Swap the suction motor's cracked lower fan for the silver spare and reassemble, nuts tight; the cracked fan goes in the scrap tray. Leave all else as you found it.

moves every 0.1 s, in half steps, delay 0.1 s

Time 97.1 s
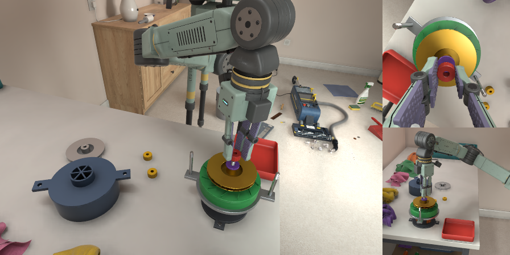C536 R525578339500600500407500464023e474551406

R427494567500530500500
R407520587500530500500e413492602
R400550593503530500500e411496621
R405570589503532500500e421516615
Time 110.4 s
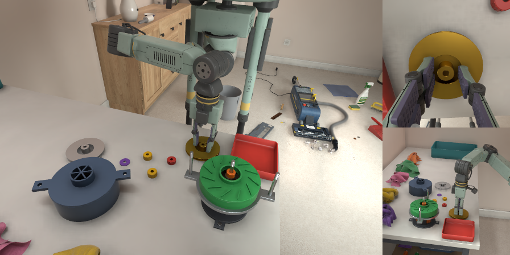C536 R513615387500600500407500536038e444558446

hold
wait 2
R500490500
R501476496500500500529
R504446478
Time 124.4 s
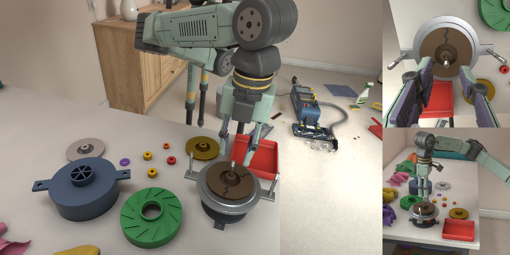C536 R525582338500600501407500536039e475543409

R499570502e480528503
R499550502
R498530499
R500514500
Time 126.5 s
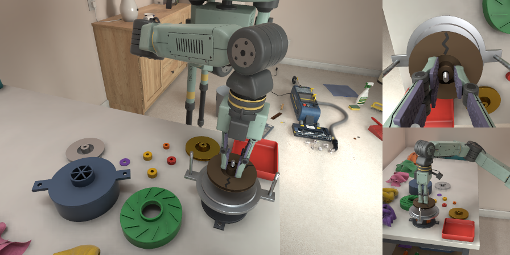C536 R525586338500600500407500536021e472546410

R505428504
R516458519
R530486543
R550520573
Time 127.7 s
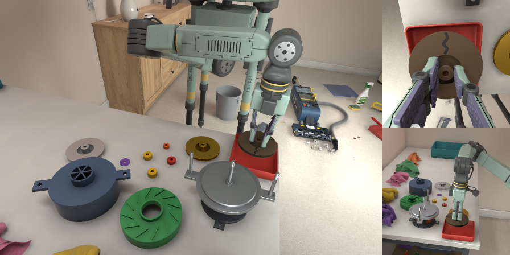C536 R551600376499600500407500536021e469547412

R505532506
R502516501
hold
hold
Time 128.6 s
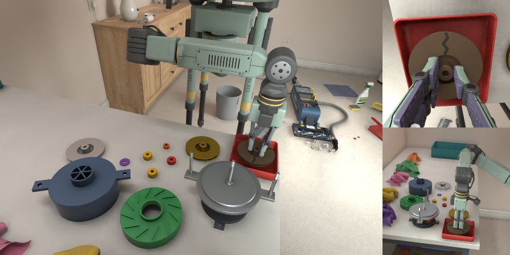C536 R552610377500600500407500536021e468552411

R500514500
R500506500500500500518
hold
R500500500
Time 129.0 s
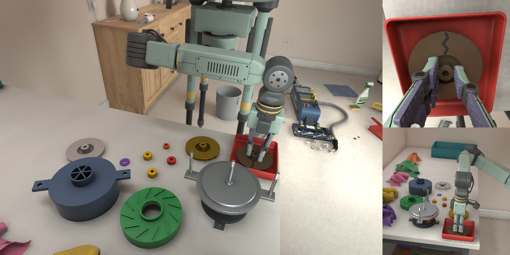C536 R552614377500600500407500536022e468554410

hold
hold
hold
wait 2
R500482500
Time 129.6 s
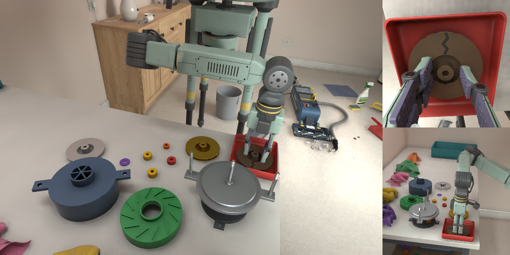C536 R552614377500600500407500536039e468554410

R496462499500502500500
R473444500500506500500
R443440502500508500500
R406450502500506500500
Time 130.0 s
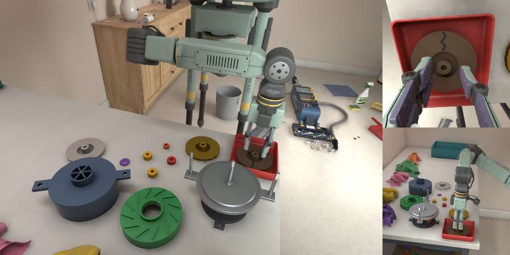C536 R550607377500600500407500537039e467551412

R378464503500506500500
R362476504500506500500
R358484506502506501500
R359492504502506501500
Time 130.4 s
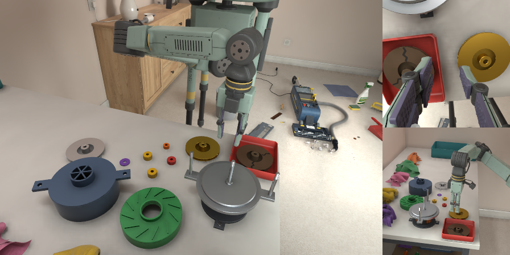C536 R526599377501600500409501542039e453552430

R356498505500506503500e458512596
R359500504499506502500e472490597
R356502505500506503500e479490592
R359506504502506501500e483508572
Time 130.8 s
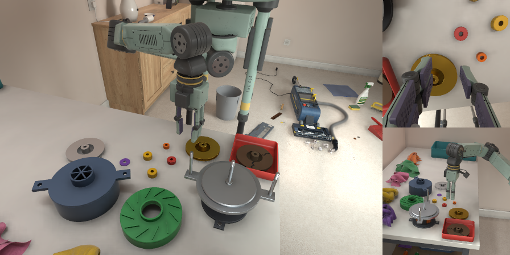C536 R497598378501600500411501546039e444555450

R360510503500506500500e487512560
R360512503499508502500e495492556
R359516504500508503500e498492546
R358520503500506503500e496506532
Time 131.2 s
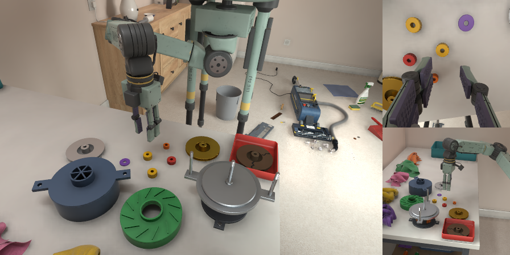C536 R467599379501600500413501550039e441556464

R363524502499506502500
R376526502499506502500
R390528503500506503500
R414530501500506503500
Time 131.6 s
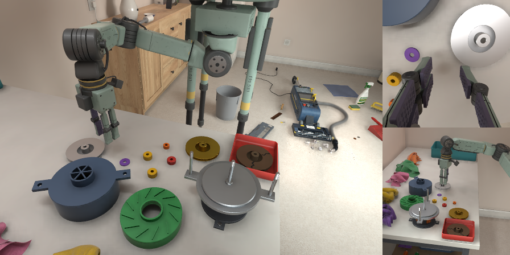C536 R438604380501600500416501554039e440559469

R433532499499506502500
R464530498499506502500
R484524498
R497512498
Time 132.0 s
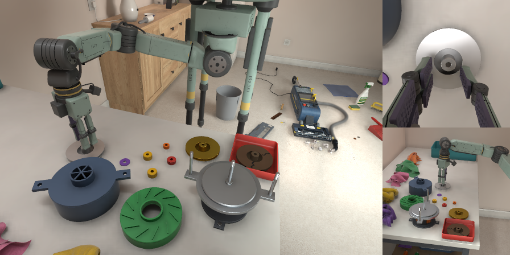C536 R424610380501600500418501558039e439562469

R498504499
hold
hold
R500514500
R502524501
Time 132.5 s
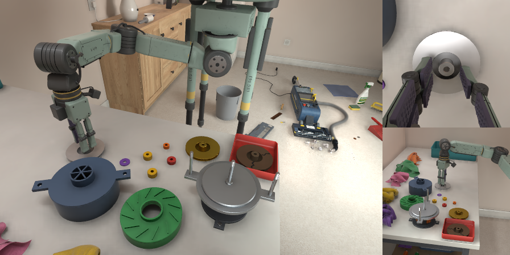C536 R423612380500600500418500558039e439563469

R502522501
hold
hold
R500500500500500500477
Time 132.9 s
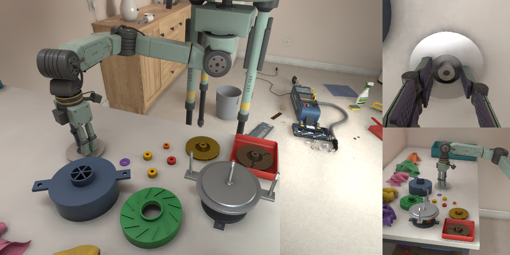C536 R423615380500600500418500558039e439565469

hold
hold
hold
hold
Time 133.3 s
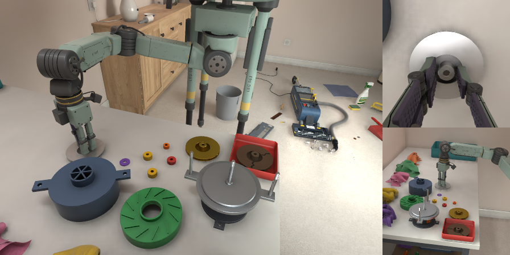C536 R423615380500600500418500558024e439565469

hold
hold
R500498500500500500492
hold
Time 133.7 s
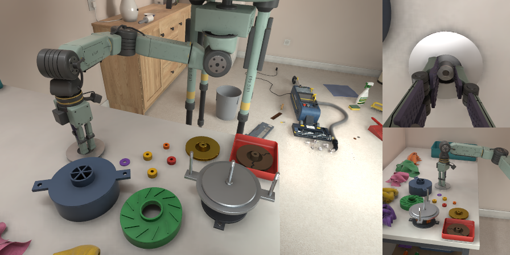C536 R423615380500600500418500558021e439565469

hold
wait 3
R500496500
R501486498500498500500
R515456494500494500500
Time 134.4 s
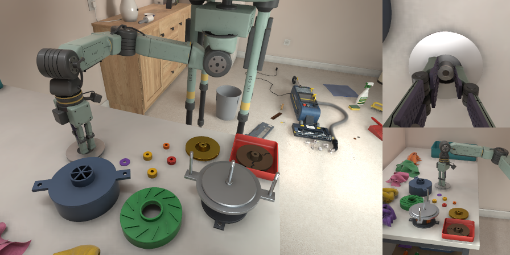C536 R423615380500600500418500558021e439565469

R532428487500492500500
R562412474500492500500
R590414463500494500500
R609426455501494498500
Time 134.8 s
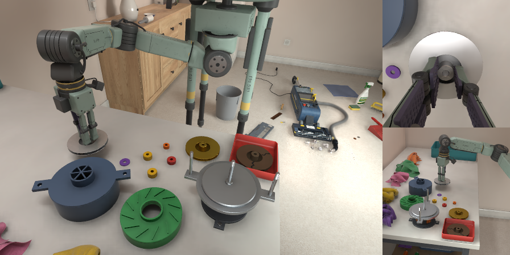C536 R430602378500600499416500554021e440558466

R617436451501494498500
R621448449500494500500
R624454448500492500500
R628460446501492498500
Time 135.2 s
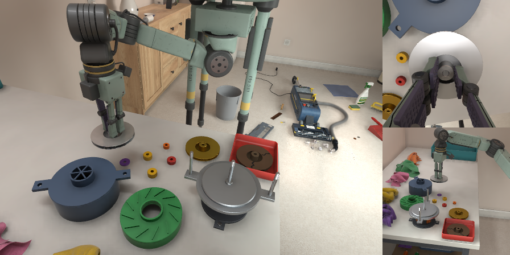C536 R454588367500600500414500550021e445549454

R629464445501494498500
R628468446498494499500e545468424
R631470446498492499500
R631476446498492499500
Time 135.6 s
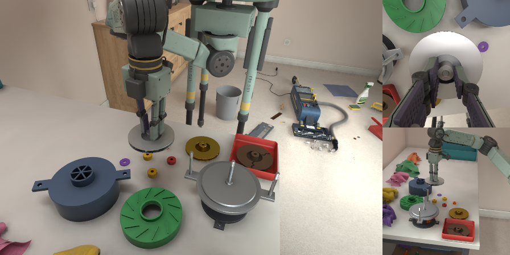C536 R482580356500600500411500546021e453543438

R628482446500494500500
R620488450500494500500
R608492456498494499500
R588500463498492499500
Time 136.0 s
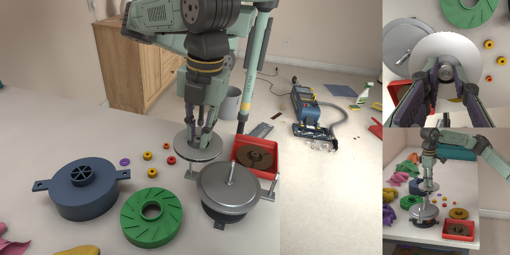C536 R509576345499600501409499541021e466539420

R569506472498492499500
R544510481498494499500
R523512490
R508508496500498500500
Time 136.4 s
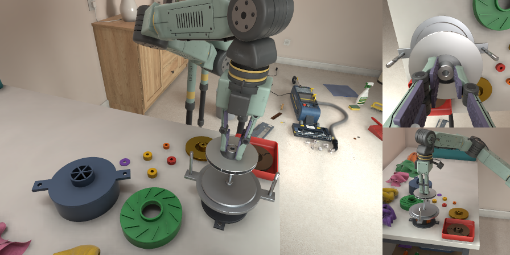C536 R524577339500600500407500536021e475539411

hold
R500500500
hold
hold
R500502500
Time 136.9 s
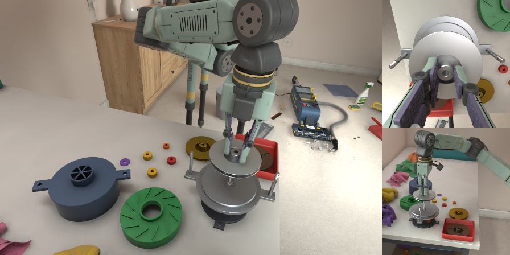C536 R525578339500600500406500535021e476540410

R498504499
R497508500
R499510502
R500510500
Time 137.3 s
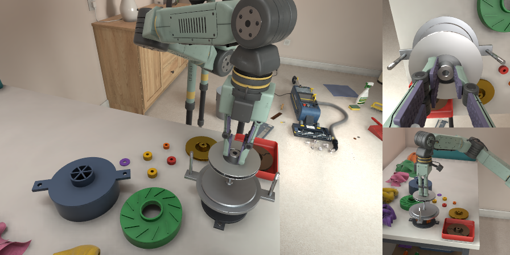C536 R525579339500600500406500535021e475540410

R500506500
R500504500
hold
hold
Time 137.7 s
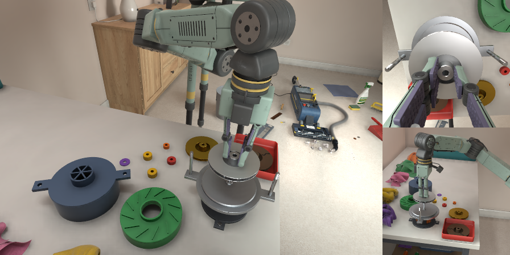C536 R525580339500600500406500535021e475541410

hold
R500520500
R500540500e489510504
R500556500
R500560500
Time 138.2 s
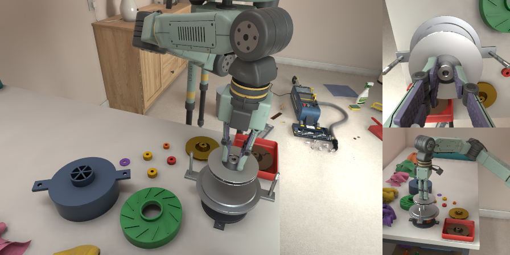C536 R525585338500600500406500535021e474542410

R500550500498500499500
R500536500
R502516501
R500506500500500500518
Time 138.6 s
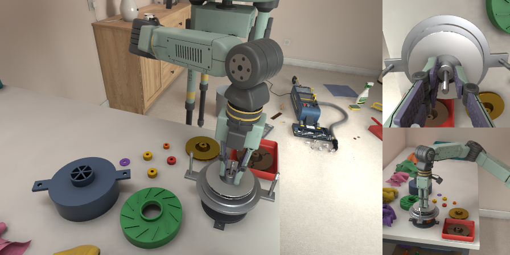C536 R525595339500600500407500536021e471547410

hold
hold
hold
hold
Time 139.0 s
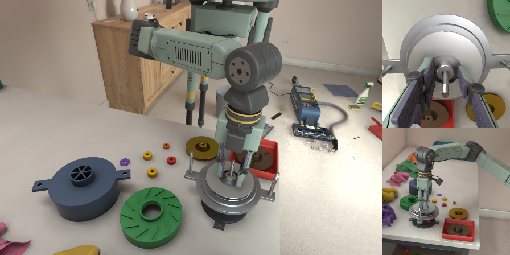C536 R525596339500600500407500536037e471547410

hold
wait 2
R500476500
R500450500
R500424500
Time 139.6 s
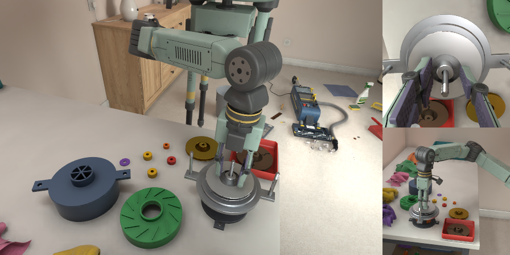C536 R525594338500600500407500536039e471546410

R498414503500500500496
R487432518
R470466537
R443510565
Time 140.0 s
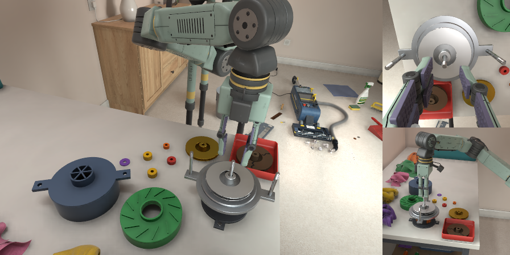C536 R524578340500600499406500535036e474540412

R427540587
R416562602
R416572602e418534606
R417578600e426540612
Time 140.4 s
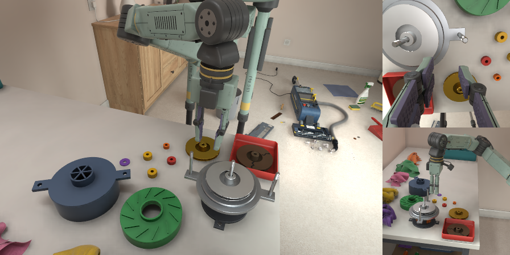C536 R510584356500600499407500536035e458543428

R419582597e438546609
R425580589e450550603
R434576581e462546597
R449564564
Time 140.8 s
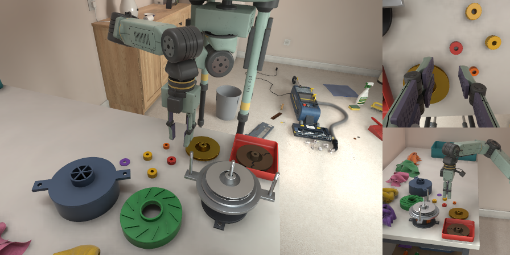C536 R493601376500600499407501535035e445552452

R461552548
R476536529
R487524518
R495512506502500501500
